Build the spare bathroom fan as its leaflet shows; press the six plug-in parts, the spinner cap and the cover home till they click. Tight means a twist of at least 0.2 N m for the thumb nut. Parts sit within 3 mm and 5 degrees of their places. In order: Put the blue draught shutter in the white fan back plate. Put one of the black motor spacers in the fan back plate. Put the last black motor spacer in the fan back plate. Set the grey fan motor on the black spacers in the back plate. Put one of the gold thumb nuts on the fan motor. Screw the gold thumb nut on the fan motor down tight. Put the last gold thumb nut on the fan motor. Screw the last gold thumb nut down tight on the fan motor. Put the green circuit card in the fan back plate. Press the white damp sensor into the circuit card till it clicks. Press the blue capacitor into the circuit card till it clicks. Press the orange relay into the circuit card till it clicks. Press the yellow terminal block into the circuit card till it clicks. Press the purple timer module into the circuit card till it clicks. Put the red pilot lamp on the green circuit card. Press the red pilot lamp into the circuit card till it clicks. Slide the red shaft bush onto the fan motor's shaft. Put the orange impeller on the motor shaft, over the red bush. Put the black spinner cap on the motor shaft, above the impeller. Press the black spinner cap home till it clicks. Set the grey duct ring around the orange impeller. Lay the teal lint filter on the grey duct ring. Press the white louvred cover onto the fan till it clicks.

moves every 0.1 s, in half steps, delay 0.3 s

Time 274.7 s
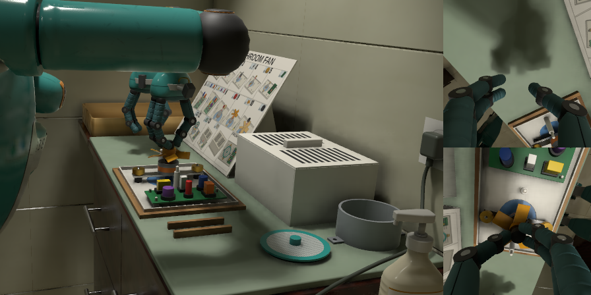C514 R480560513501600500418500442012t500484644i512510646m488514646e502506442 L460565563500600499597499477033t500526646i512475647m488475647e400504609

hold
R502506501t500507498i500496499m500494498
R502504501t500501500i500499500m500499500
R502502501t500499500i500501500m500501500
Rt500497500i500502500m500502500
Rt500496500i500503500m500503500
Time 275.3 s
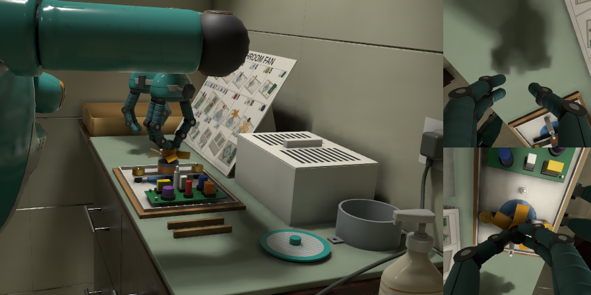C514 R480561513500600499418500442012t500483645i512510645m488514646e502506442 L460565563500600499597500477033t500526646i512475647m488475647e400504609

R499500502t500496500i500504500m500504500
R499490502t500499500
R500478500i500504501
R502474501i500502500
R502478504t500499500i500504500m500501500
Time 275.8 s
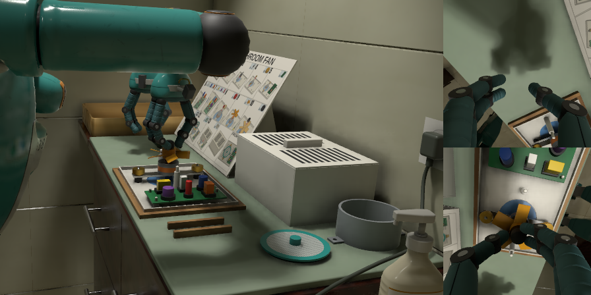C514 R480560513500600499418500442020t500479645i512514645m488519646e502506443 L460565563500600499597500477033t500526646i512475647m488475647e400504609

Ri500505501m500501500
Ri500505501m500502500
R500500500t500499500
hold
Rt500503501i500497501m500497501
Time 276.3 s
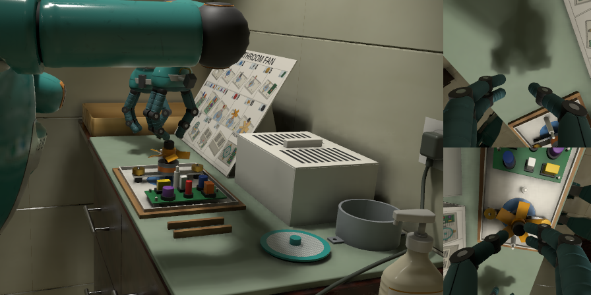C514 R480556514501600499418500442024t500479645i512519646m488520646e502503443 L460565563500600499597500477033t500526646i512475647m488475647e400504609

Rm500496501
Rt500504500i500496500m500496500
Rt500505500i500495500m500494500
Rt500506500i500494500m500494500
hold
Rt500505500i500495500m500494500
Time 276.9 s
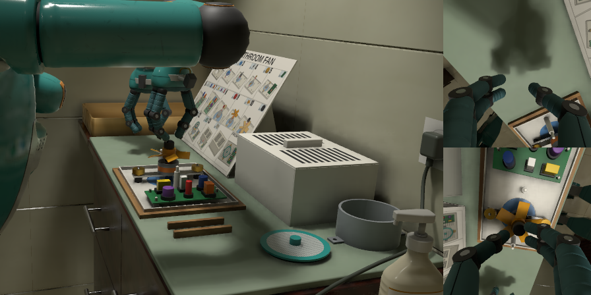C514 R480556514500600499418500442019t500482646i512517647m488518647e502503443 L460565563500600499597500477033t500526646i512475647m488475647e400504609

Rt500505500i500494500m500494500
Rt500505500i500494500m500494500
Rt500505500i500494500m500494500
Rt500502499i500498499m500497499
Rt500509496i500493497m500492497
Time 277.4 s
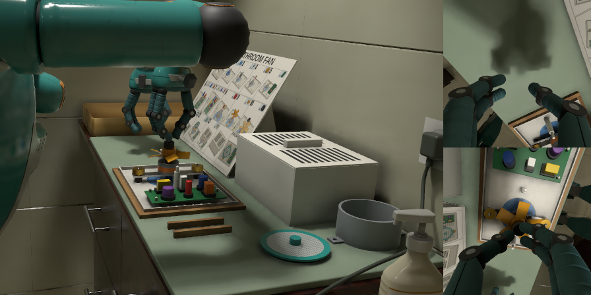C514 R480556514500600499418500442002t500490646i512509647m488509647e502503443 L460565563500600499597500477033t500526646i512475647m488475647e400504609

Rt500516492i500488494m500487494
Rt500520489i500484492m500484492
Rt500512494i500490496m500490495
Rt500505498i500496499m500496498
R500504500t500498501i500501501m500501501
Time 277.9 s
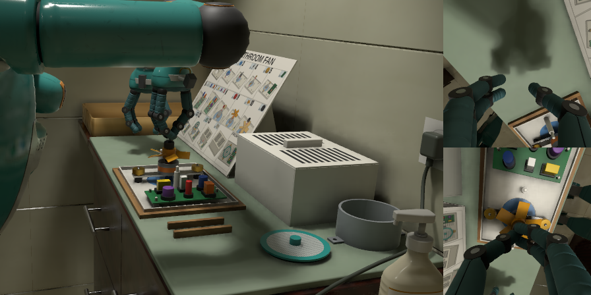C514 R480556514500600499418500442000t500497644i512503645m488503646e502503443 L460565563500600499597500477033t500526646i512475647m488475647e400504609

R500508500m500501500
R500510500
R500510500498500499500m500499500
R500514500m500499500
R500516500
